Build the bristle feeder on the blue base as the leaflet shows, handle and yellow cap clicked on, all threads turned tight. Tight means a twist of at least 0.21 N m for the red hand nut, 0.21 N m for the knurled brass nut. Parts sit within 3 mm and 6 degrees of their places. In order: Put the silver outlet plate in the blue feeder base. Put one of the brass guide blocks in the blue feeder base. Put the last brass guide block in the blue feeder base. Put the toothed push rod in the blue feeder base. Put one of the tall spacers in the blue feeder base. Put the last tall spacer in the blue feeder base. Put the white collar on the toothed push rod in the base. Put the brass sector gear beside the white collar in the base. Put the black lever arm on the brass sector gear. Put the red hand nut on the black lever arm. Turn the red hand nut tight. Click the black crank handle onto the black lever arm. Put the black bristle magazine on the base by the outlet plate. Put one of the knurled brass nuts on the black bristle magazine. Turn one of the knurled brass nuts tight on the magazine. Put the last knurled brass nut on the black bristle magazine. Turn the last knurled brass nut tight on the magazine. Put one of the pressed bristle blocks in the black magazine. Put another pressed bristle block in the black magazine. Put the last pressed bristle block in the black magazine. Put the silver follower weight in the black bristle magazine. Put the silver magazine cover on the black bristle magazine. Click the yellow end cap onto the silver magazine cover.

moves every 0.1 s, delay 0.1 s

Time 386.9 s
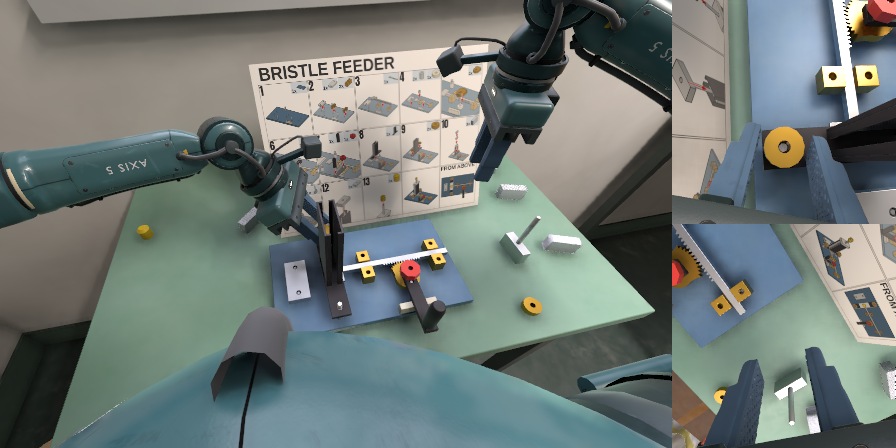C550 R552573335499600499513501599032e613542296 L494602329556583501501501400035e402548287 E488550

L500499500500485499500
hold
hold
hold
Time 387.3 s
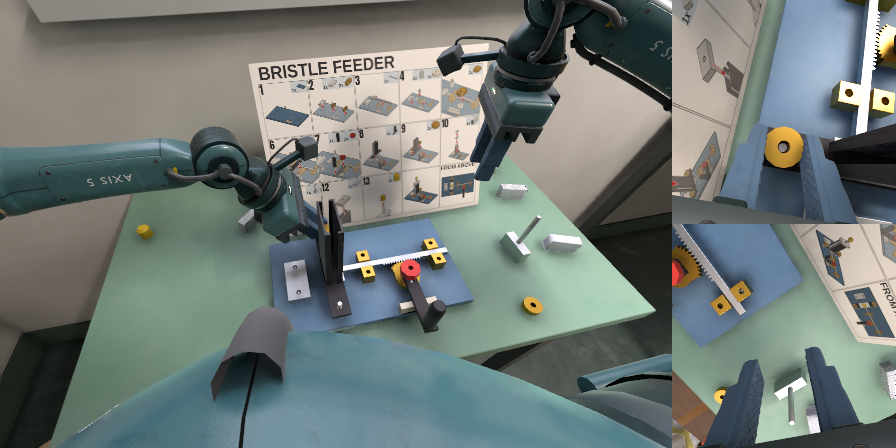C550 R552572335499600499513501599032e613542296 L494601329556582513521501402025e399543286 E488550

hold
L500500500500508500500
L500500499500521501500
L500501499500532501500
L500501499500536500500
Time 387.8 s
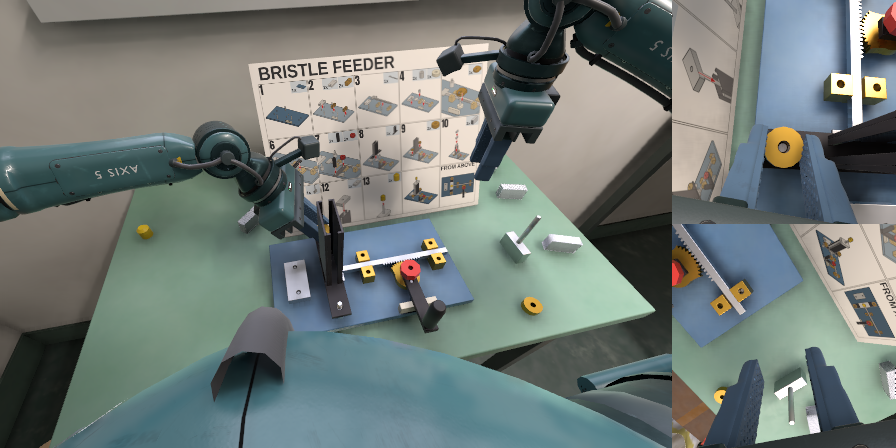C550 R552572335499600499513501599032e613541296 L494601329557582502501501400025e400545286 E488550

L500501499501536500500
L500501498501536500500
L500501499501529500500
L500501499501515500500
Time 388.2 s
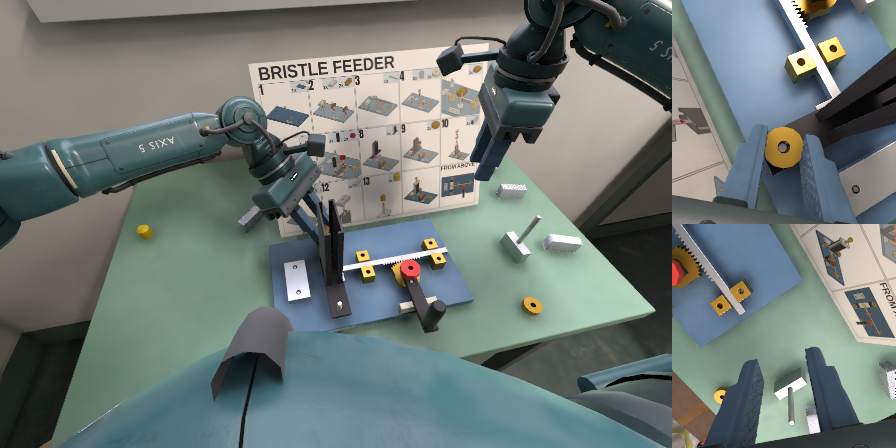C550 R552572335499600499513501599032e613541296 L494601328550582473452500412025e410550291 E488550

hold
hold
L500501499501500500510
hold
hold
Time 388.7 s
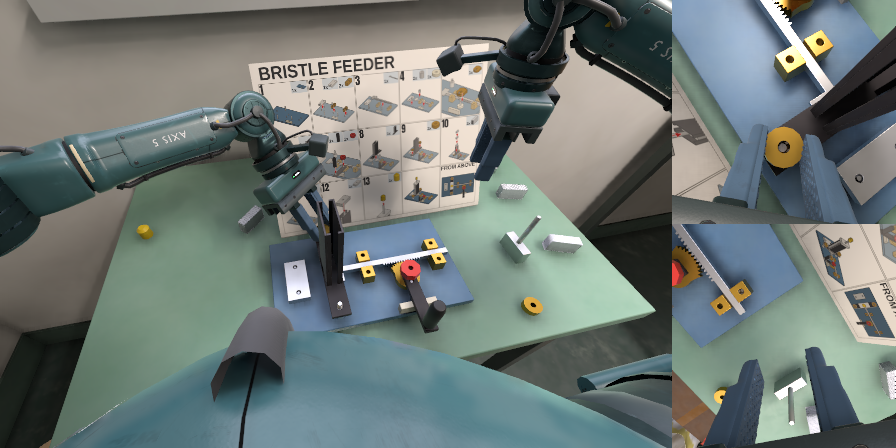C550 R552572335499600499513501599032e613542296 L494601328548582469445501416028e413550293 E488550

hold
L500500501500497500500
L500500501500485500500
L500500502500472500500
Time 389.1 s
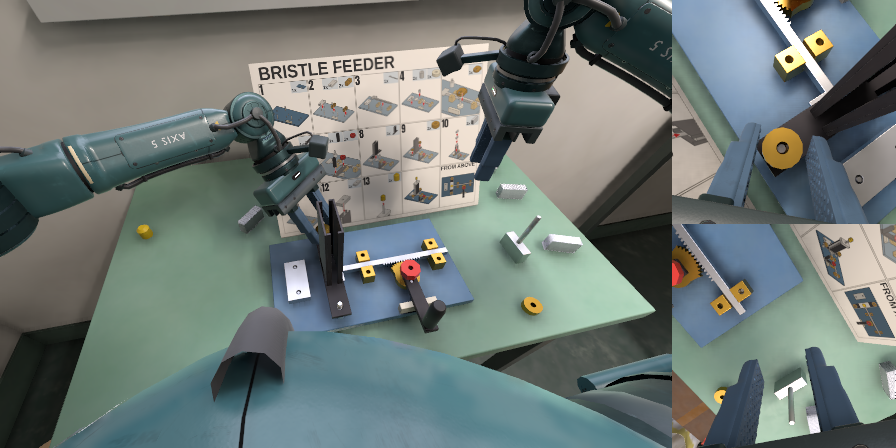C550 R552572335499600499513501599032e613542296 L494602328548582470447501415035e413550293 E488550

L500499501500465500500
L500499502499464500500
L500500501499464500500
L500499501499466499465
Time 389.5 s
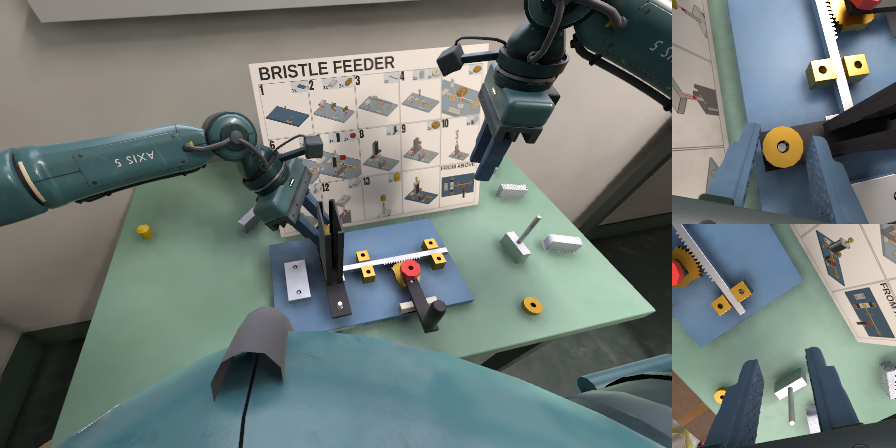C550 R552572335499600499513501599032e613542296 L494602328556583494488501401035e403548288 E488550

L501499500500478499500e492487496
hold
hold
L500500500499503500500
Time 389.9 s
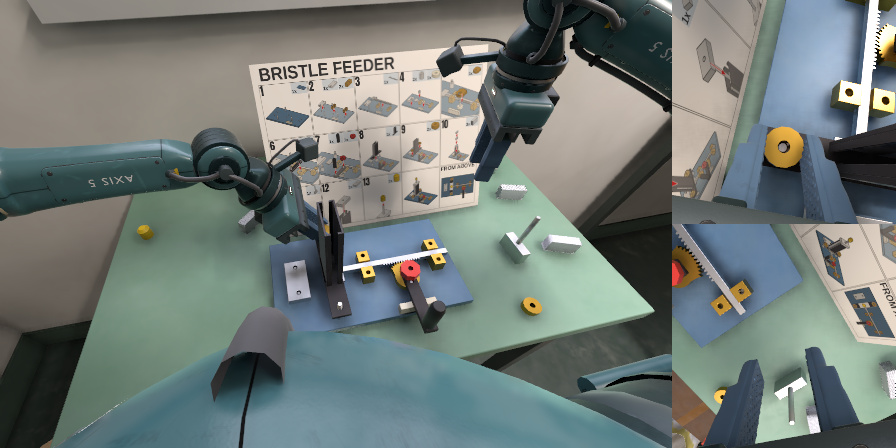C550 R552573335499600499513501599032e613542296 L494602329555582513521501402025e399543286 E488550

L500500500500514500500
L500501499500527500500
L500501499500535500500
L500501499501536500500
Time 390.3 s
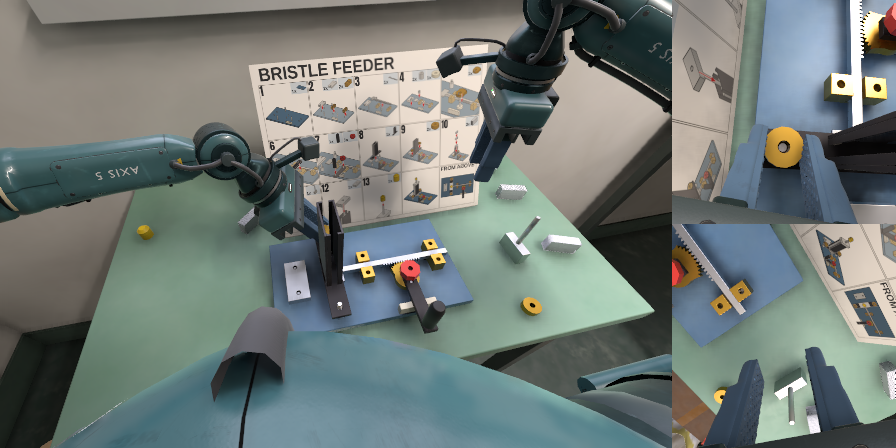C550 R552573335499600499513501599032e613542296 L494602329557582498495501400025e403548288 E488550

L500501498501536500500
L500501498501534500510
L500501499501522500500
L500500500501509500500
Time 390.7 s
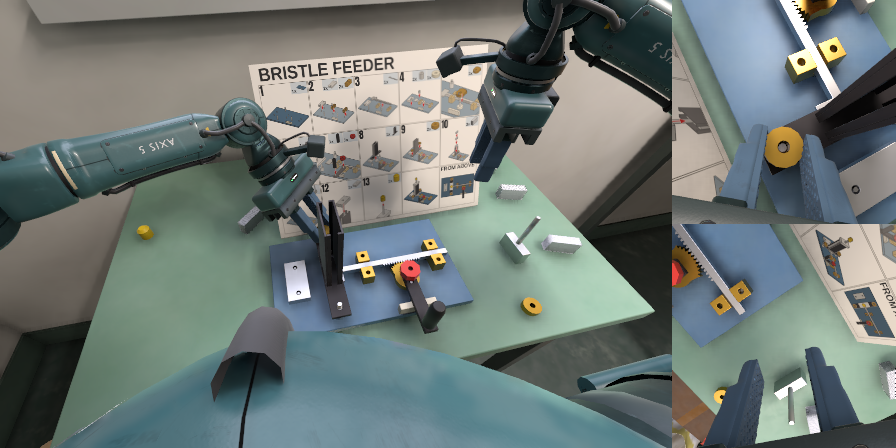C550 R552573335499600499513501599032e613542296 L494602328550582473452500412029e411550292 E488550

hold
L500500500500497500500
L500500501500485500500
L500501501500472501500
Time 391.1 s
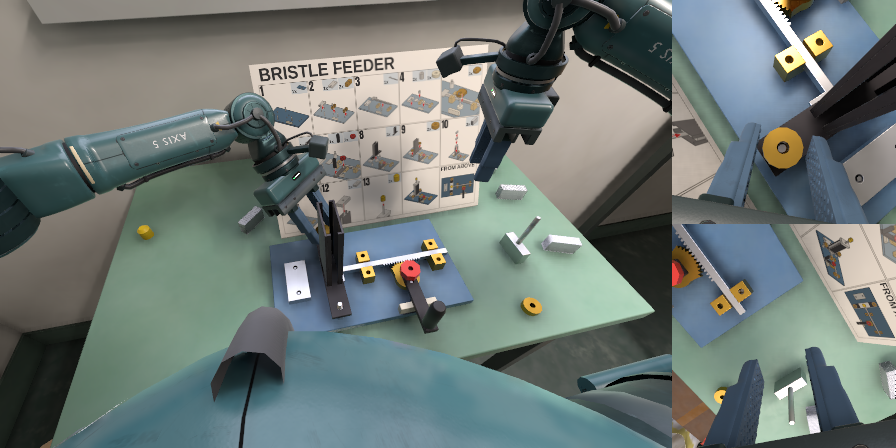C550 R552573335499600499513501599032e613542296 L494602328549582470446501416035e413550293 E488550

L500500502500465500500
L500499502500463500500e475488488
L500499501499463500500
L500499501499466499465
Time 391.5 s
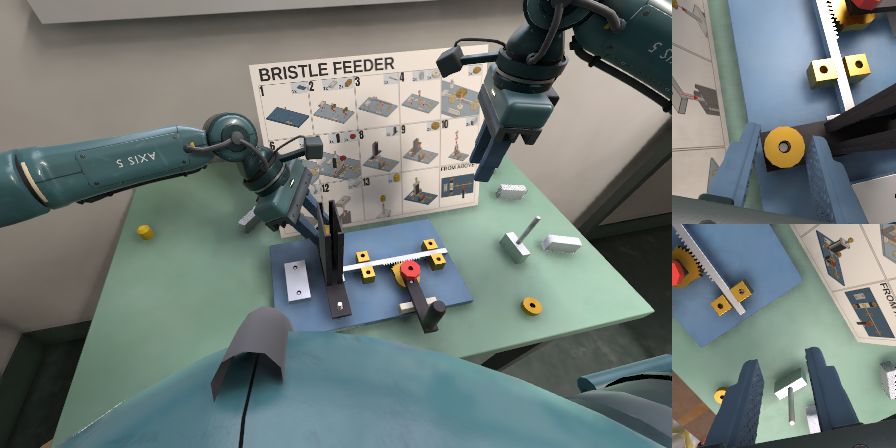C550 R552573335499600499513501599032e613542296 L494602329556583495489501401035e403548288 E488550

L500500500500479499500
L500500500500492500500
L500500500
L500500500500502500500
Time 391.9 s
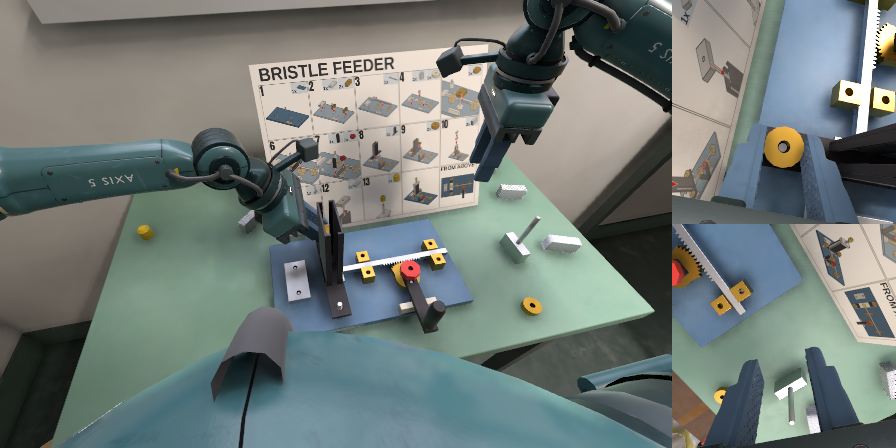C550 R552573335499600499513501599032e613542296 L494602329555582513521501402026e399543286 E488550

L500500500500514500500
L500500499500528500500
L500500499500535500500
L500501499501536500500
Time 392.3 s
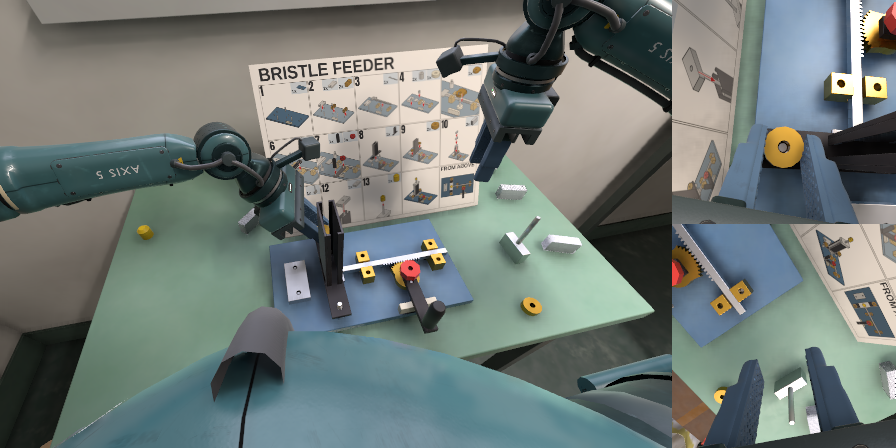C550 R552573335499600499513501599032e613542296 L494602329557582501501501400026e401546287 E488550

L500501498501536500500
L500501498501534500510
L500501499501522500509
hold
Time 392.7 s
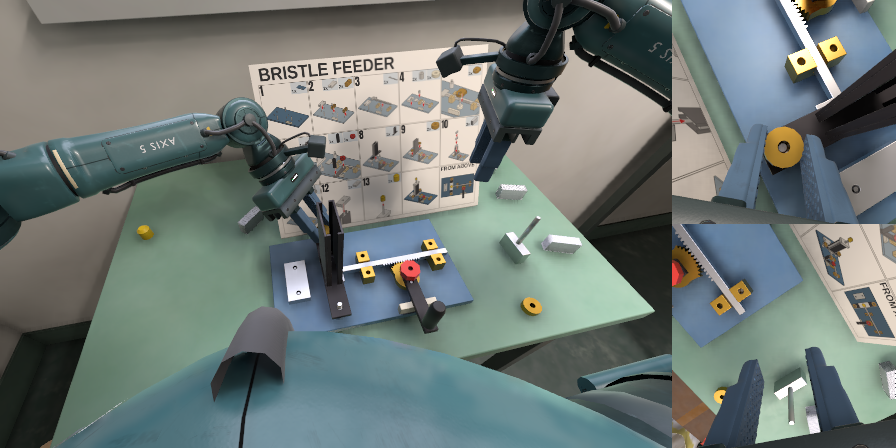C550 R552573335499600499513501599032e613542296 L494602328550582473452500412029e411550292 E488550

hold
L500500500500497500500
L500500501500485500500
L500500501500472500500e474493489
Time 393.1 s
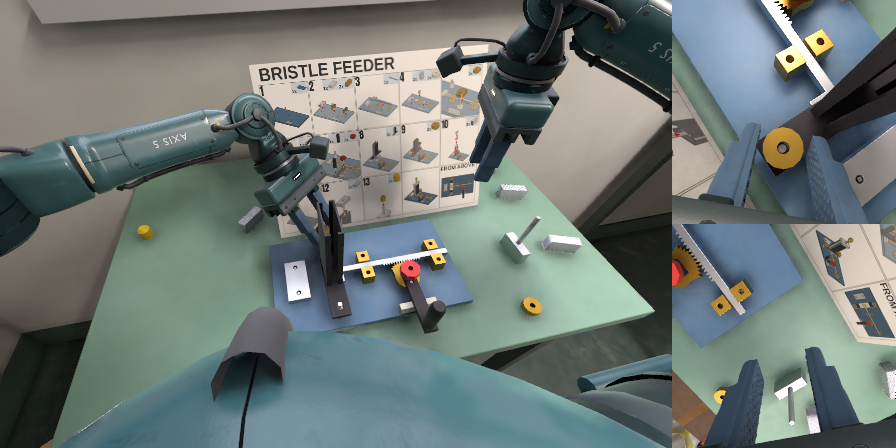C550 R552573335499600499513501599032e613542296 L494602328548582470447501415035e413550293 E488550

L500499501500465500500
L500499502500464500500
L500499502500464499500
L500500501499466499465
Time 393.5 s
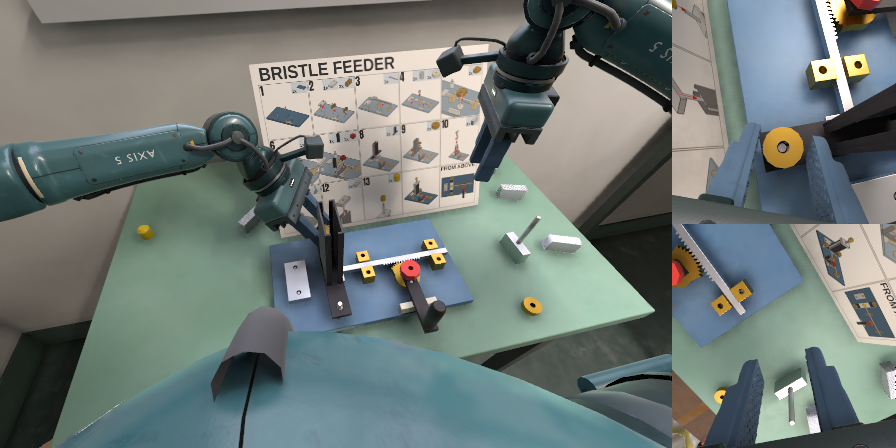C550 R552572335499600499513501599032e613542296 L494602329556583494488501401035e403546288 E488550

L500500500499478500500
hold
L500500500
L500500500500502500500
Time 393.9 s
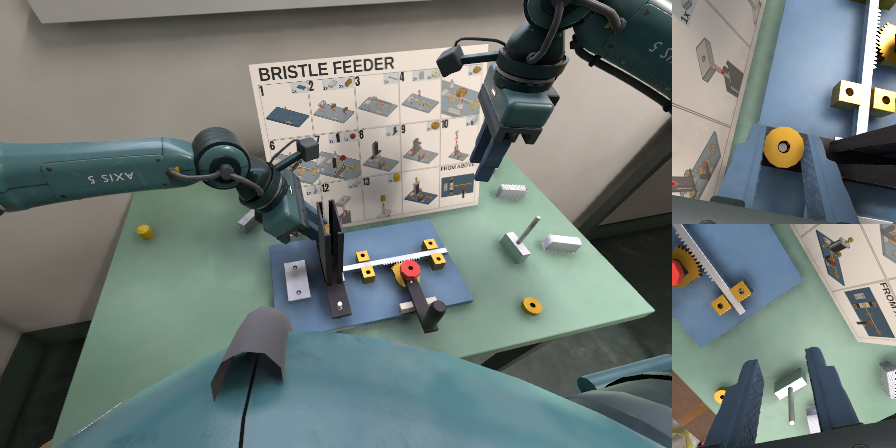C550 R552572335499600499513501599032e613542296 L494602329555582513521501402027e399542286 E488550

L500500500500514500500
L500500499500528500500
L500500499500535500500
L500501499501536500500
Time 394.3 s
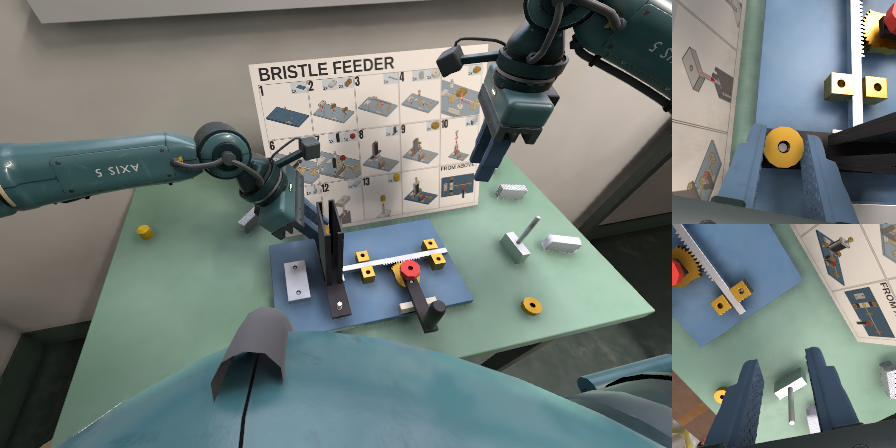C550 R552572335499600499513501599032e613542296 L494602329556583501501501400027e401545287 E488550

L500501498501536500500
L500501498501534500510
L500501499501522499508
hold
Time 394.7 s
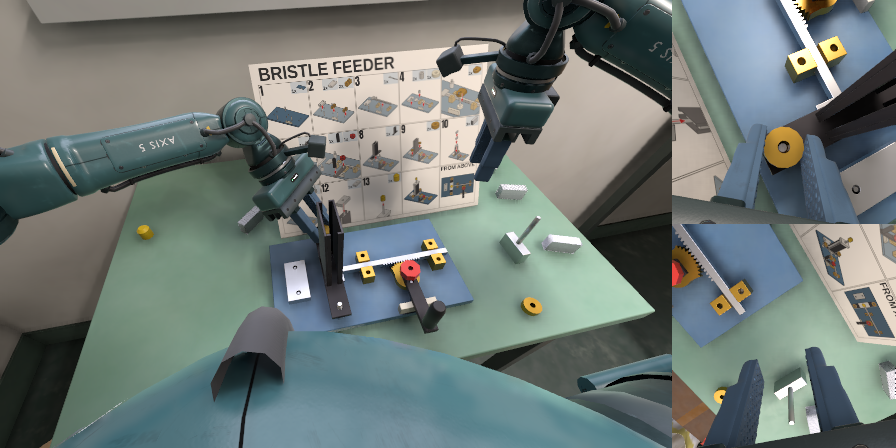C550 R552573335499600499513501599032e613542296 L494602328550582473452500412027e411549292 E488550

L499500500500501500500
L500500500500498500500
L501500501500485500500
L500500501500472501500
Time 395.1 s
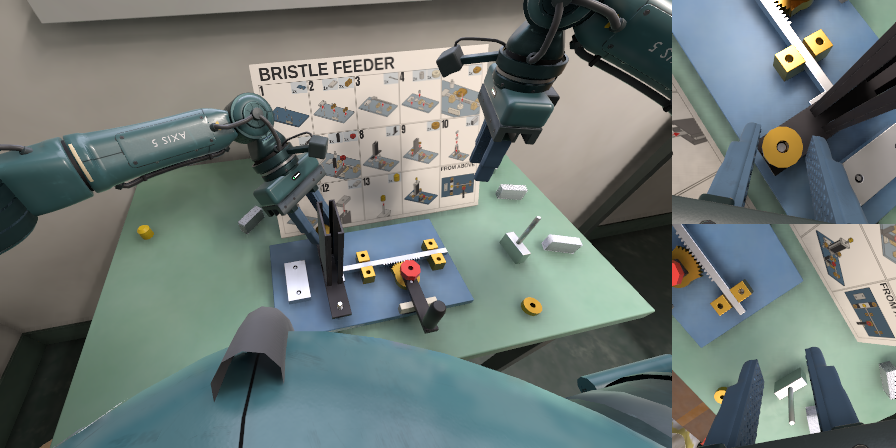C550 R552573335499600499513501599032e613542296 L494602328549582471448501415035e411549292 E488550

L499499501500465501500e471488487
L500499502500464500500
L500500502500463499500
L500500501499466499465
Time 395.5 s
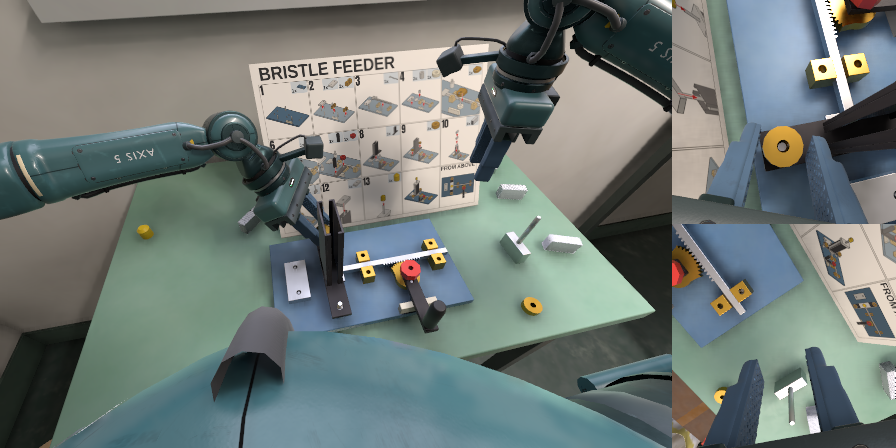C550 R552572335499600499513501599032e613542296 L494602329556583494488501401035e403545288 E488550

L500500500499478500500
hold
L500500500
L500500500500502500500
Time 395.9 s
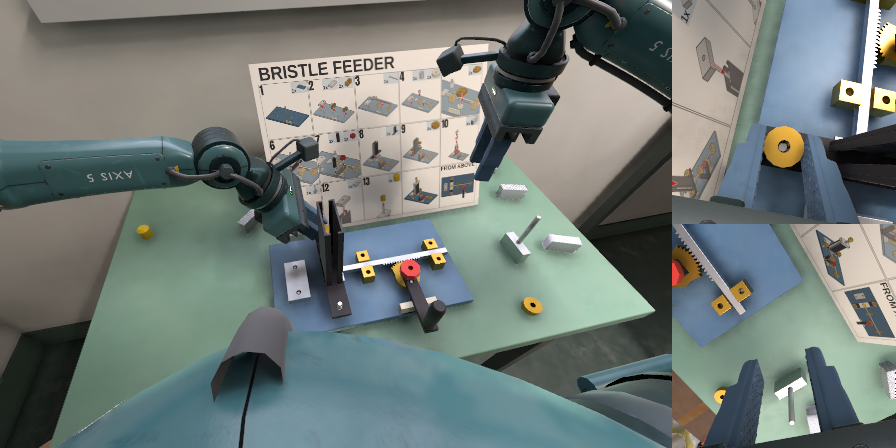C550 R552572335499600499513501599032e613542296 L494602329555582513521501402027e399541286 E488550

L500500500500514500500
L500500499500528500500
L500500499500535500500
L500500499501536500500
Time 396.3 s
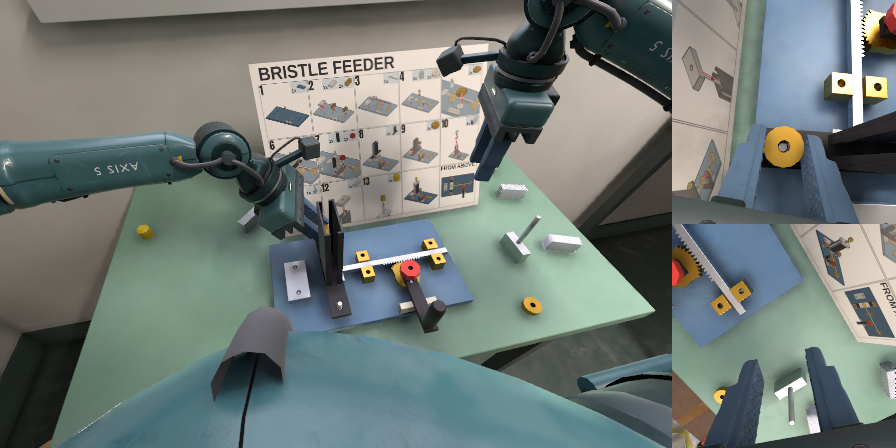C550 R552572335499600499513501599032e613542296 L494602329556583501501501400027e401544287 E488550

L500501498501536500500
L500501498501534499500
L500501499501522499500
hold
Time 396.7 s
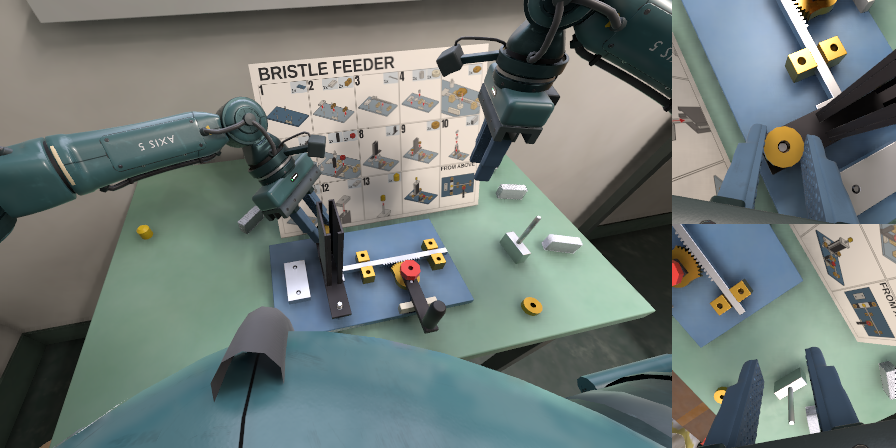C550 R552572335499600499513501599032e613542296 L494602328550582473452500412027e411548292 E488550

hold
hold
L500500499501500500510
L500500499501500500508
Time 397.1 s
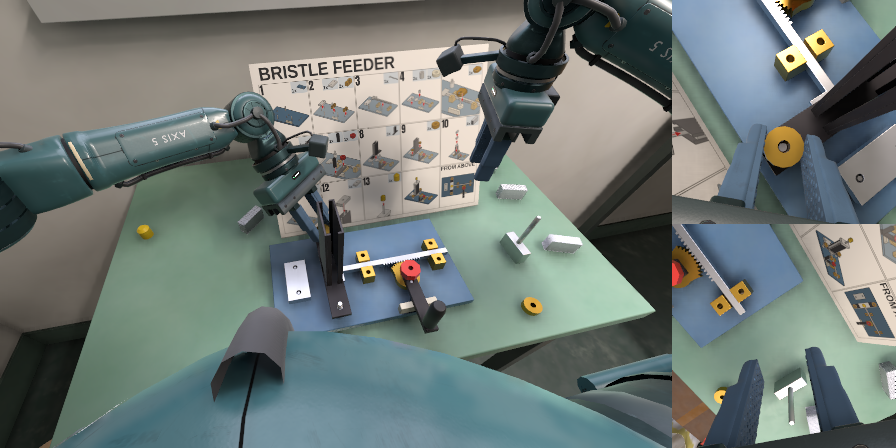C550 R552572335499600499513501599032e613542296 L494602328548582469446501416027e413549293 E488550

hold
L500501501500500500500
L500501501500498500500
L501500501500486500500
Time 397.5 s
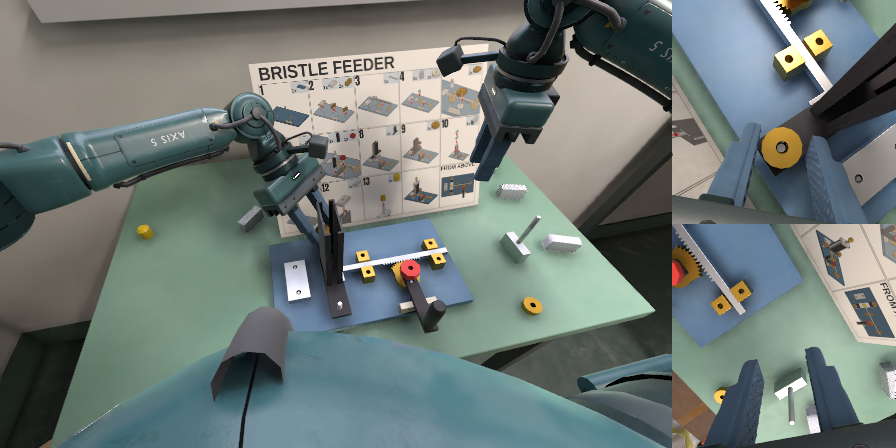C550 R552572335499600499513501599032e613542296 L494602328548582470446501416035e413549293 E488550

L500500501500472500500
L500499501500465500500e470489486
L500499502500463500500
L500499502499463500500
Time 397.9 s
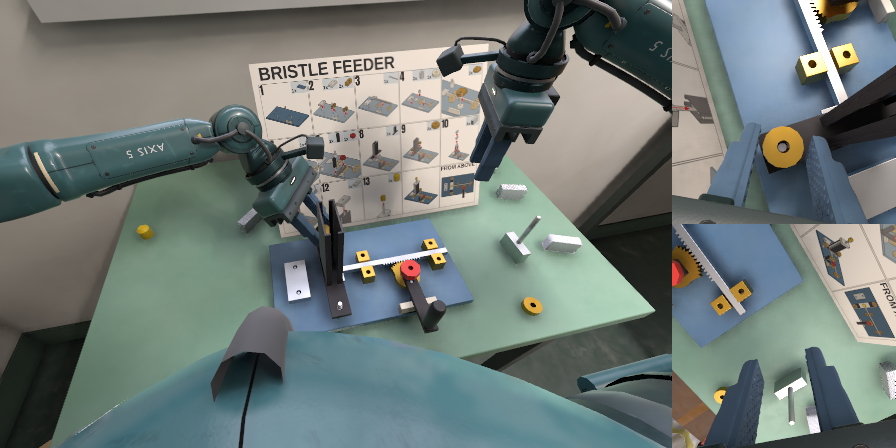C550 R552572335499600499513501599032e613542296 L494602328555583487475501403035e405547289 E488550

L500500501499466499465
L500500500500479499500
L500500500500492500500
hold
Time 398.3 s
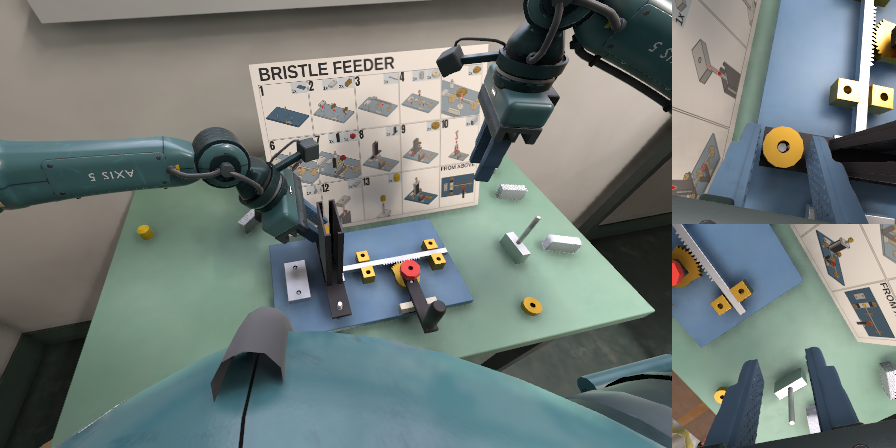C550 R552572335499600499513501599032e613542296 L494602329556582512519501402035e399541287 E488550

hold
hold
L500500500500502500500
L500500500500514500500
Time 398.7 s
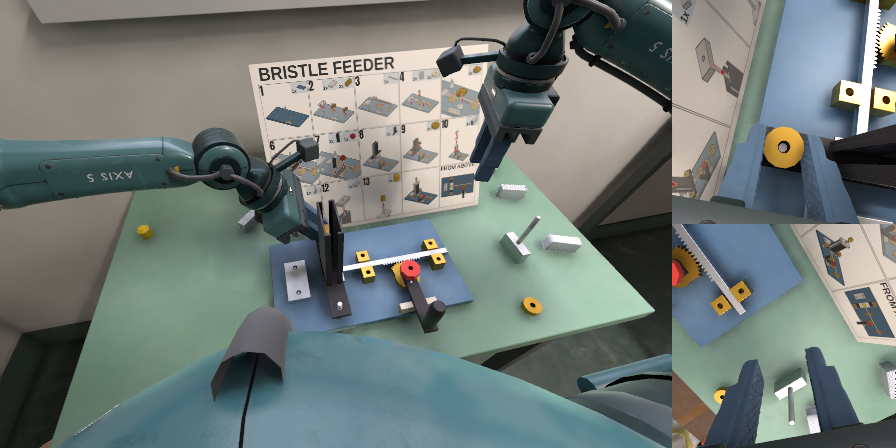C550 R552573335499600499513501599032e613542296 L494602329555582513521501402027e399540287 E488550

L500500499500527500500
L500500499500535500500
L500500499500536500500
L500501498501536500500
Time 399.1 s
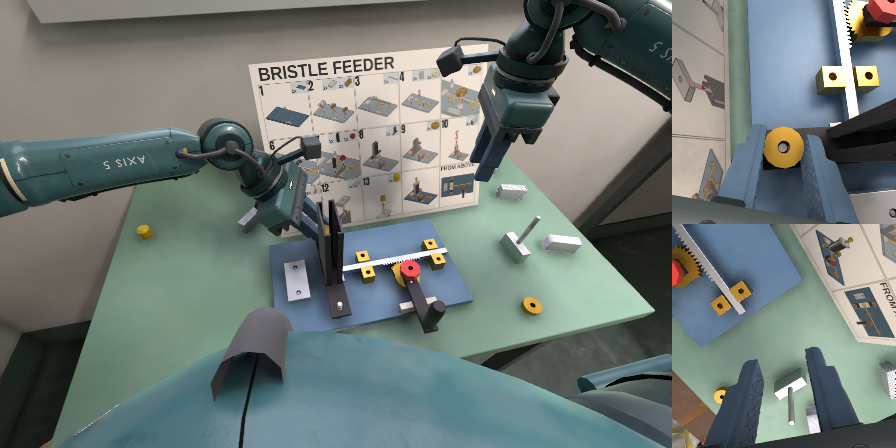C550 R552573335499600499513501599032e613542296 L494602328556582494488501401027e403545288 E488550

L499501498501534500510
L500500499501522500508
hold
L500500500500501500500
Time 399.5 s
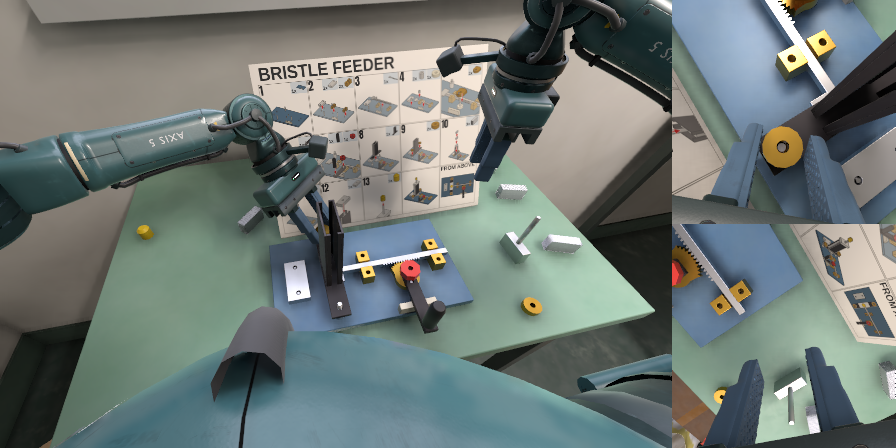C550 R552573335499600499513501599032e613542296 L494602328548582470446500416035e413548293 E488550

L499500500500498500500
L500500501500485500500
L500500502500472500500e474491489
L500500502500465500500
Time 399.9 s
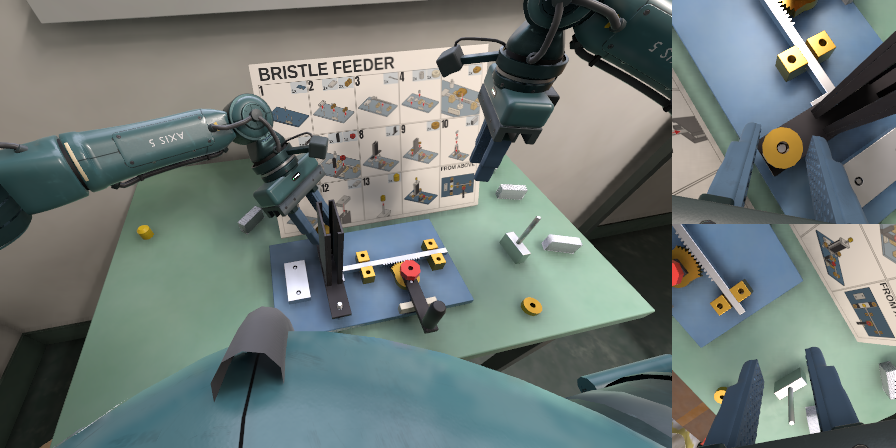C550 R552573335499600499513501599032e613542296 L494602328550582473452501412035e411548292 E488550

L500500501500464500500
L501500501500463500500
L500500501500466500465
L500499501499478499500
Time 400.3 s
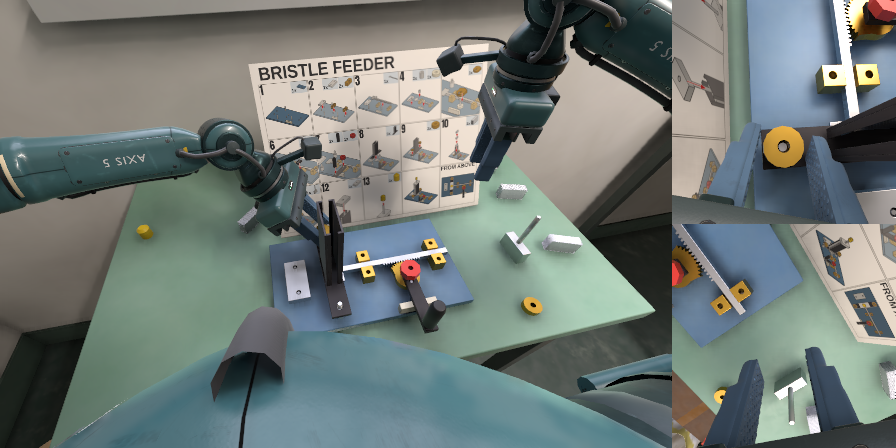C550 R552572335499600499513501599032e613542296 L494602329556583502502501400035e401542288 E488550

hold
hold
L500500500500502500500
L500500500500514500500
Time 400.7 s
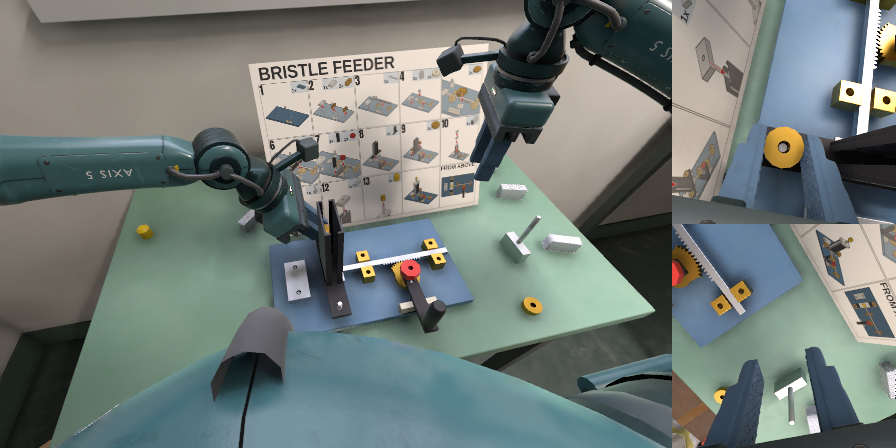C550 R552572335499600499513501599032e613542296 L494602329555582513521501402026e400539287 E488550

L500500499500528500500
L500500499500535500500
L500500499501536500500
L500500498501536500500
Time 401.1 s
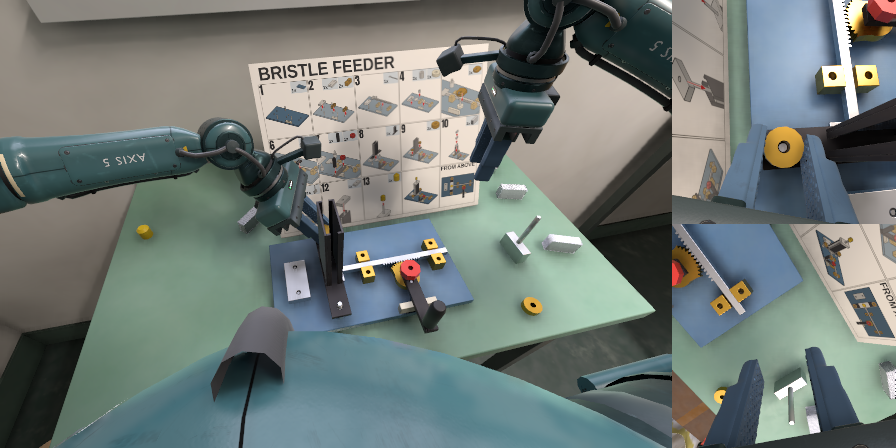C550 R552572335499600499513501599032e613542296 L494602328556582493488500401026e403544288 E488550

L500500498501534500510
L500500499501522499509
hold
L499501500500501500500
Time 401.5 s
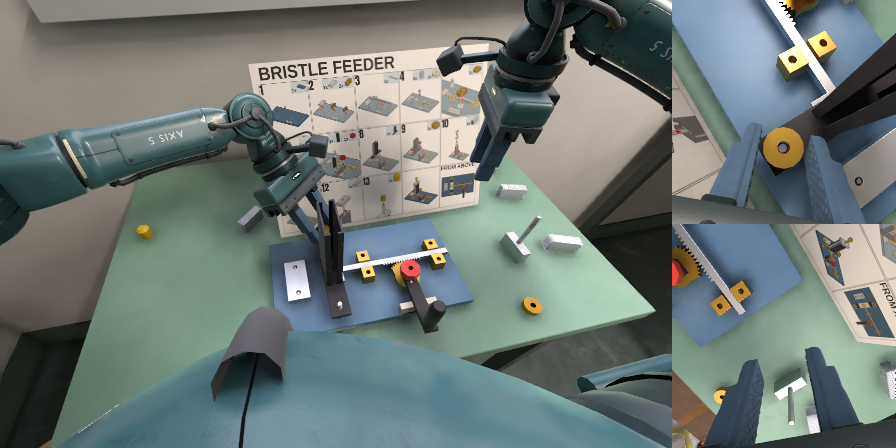C550 R552572335499600499513501599032e613542296 L494602328548582470447501415035e413548293 E488550

L500500500500498501500
L501500500500486501500
L500500501500472500500
L499500501500464500500
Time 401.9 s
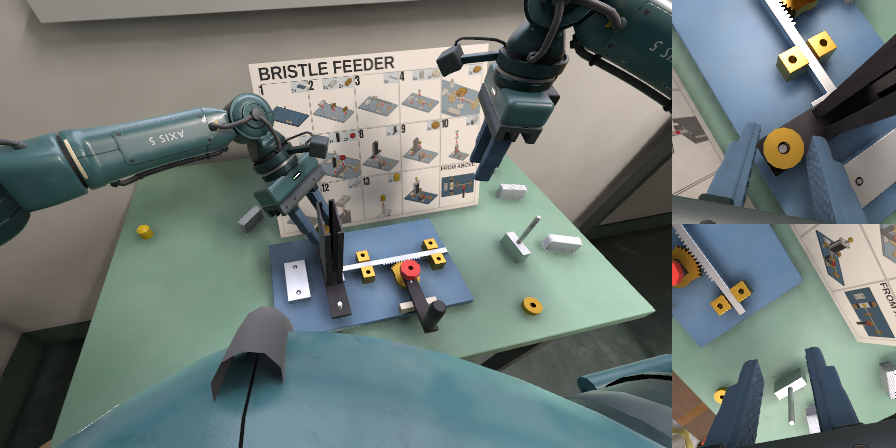C550 R552572335499600499513501599032e613542296 L494602328550583473452501412035e411547292 E488550

L500499502500463500500e474484487
L501499502500464500500
L500500502500466500465
L500501500499478499500
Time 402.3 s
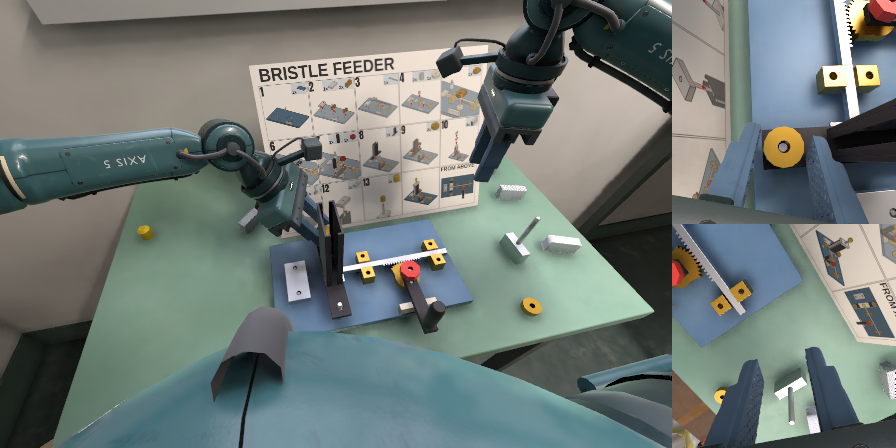C550 R552573335499600499513501599032e613542296 L494602329556583502502501400035e401542288 E488550

L500500500
hold
L500500500500502500500
L500500500500514500500
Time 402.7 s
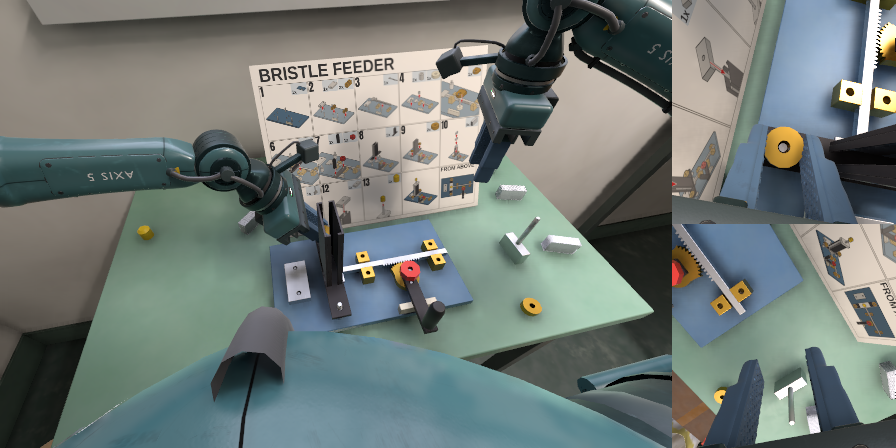C550 R552573335499600499513501599032e613542296 L494603329555582513521501402025e400539287 E488550

L500500499500528500500
L500500499500535500500
L500500498500536500500
L500500498500536500500
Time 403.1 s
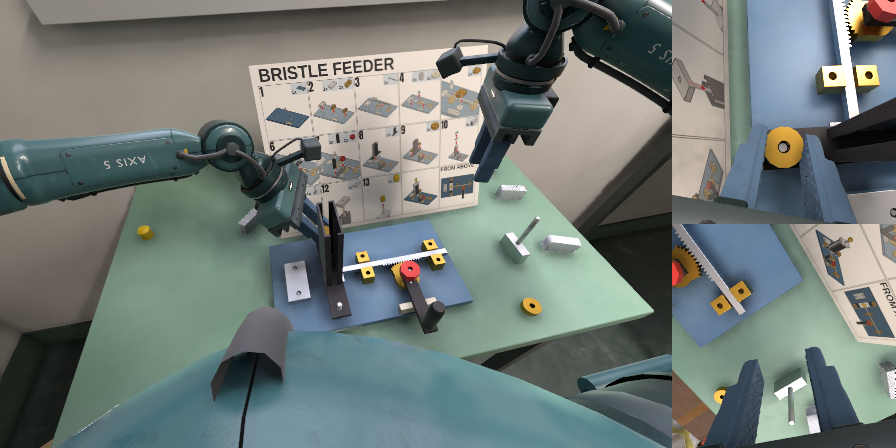C550 R552573335499600499513501599032e613542296 L494603328556582490482501402025e405546290 E488550

L500500498501534500510
L500500499501522500500
hold
L499501500500501500500
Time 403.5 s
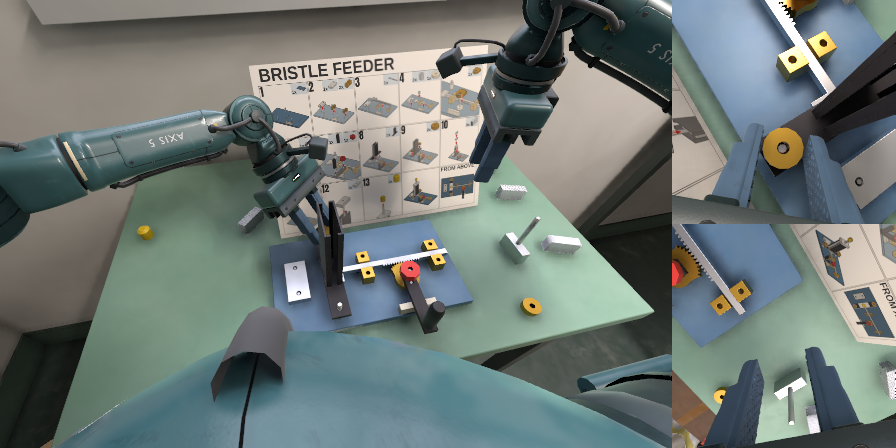C550 R552573335499600499513501599032e613542296 L494602328548582470447501416035e413548293 E488550

L499501500500498500500
L500500501500485500500
L501500501500472500500
L500499501500465500500e471488487
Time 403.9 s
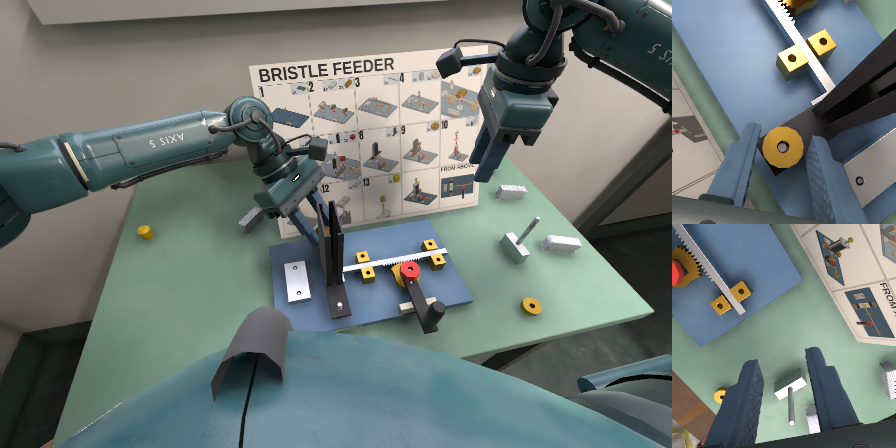C550 R552573335499600499513501599032e613542296 L494603328550582474452501412035e411548292 E488550

L500499502500464500500
L500499502499463500500
L500500501499466500465
L500500500499478499500
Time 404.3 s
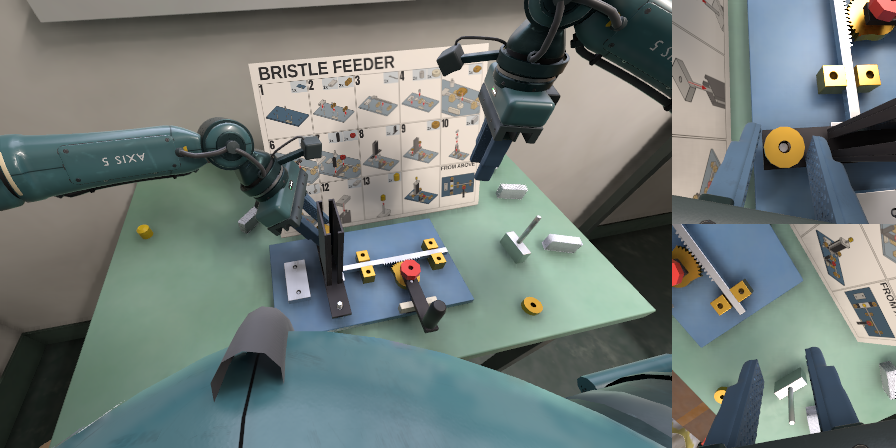C550 R552572335499600499513501599032e613541296 L494602329556583502502501400035e401541288 E488550

hold
L500500500
L500500500500502501500
L500500500500514501500
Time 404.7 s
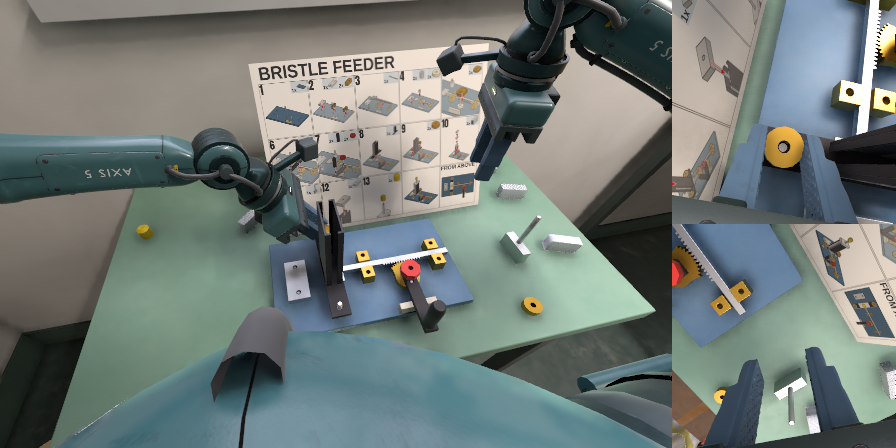C550 R552572335499600499513501599032e613542296 L494602329556582513521501402026e400538287 E488550

L500500499500528500500
L500500499501535500500
L500500498501536500500
L500500498501536500500
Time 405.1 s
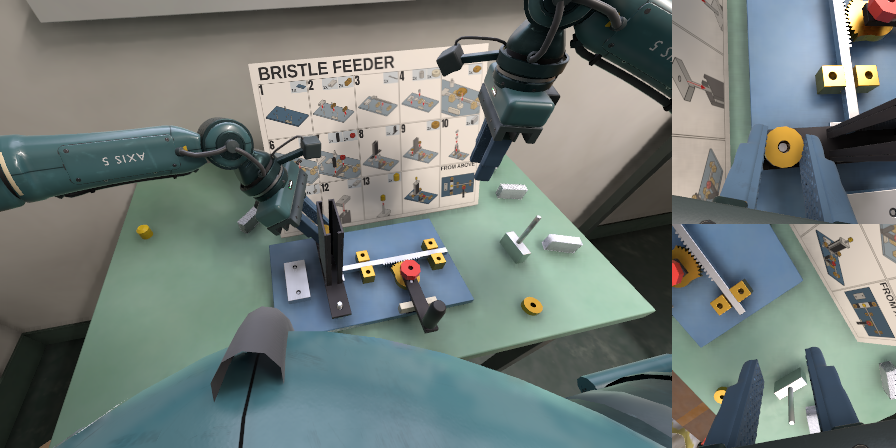C550 R552572335499600499513501599032e613542296 L494602328556583494488500401025e403543289 E488550

L500500498501534499500
L500500499501522499500
L500500499501509499500
hold
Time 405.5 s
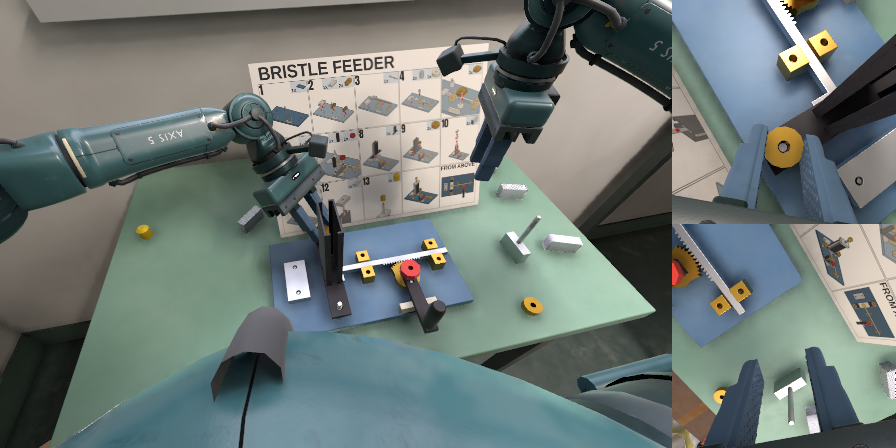C550 R552572335499600499513501599032e613542296 L494602328548582470446500416025e413547293 E488550

hold
L500500499501500500510
hold
hold
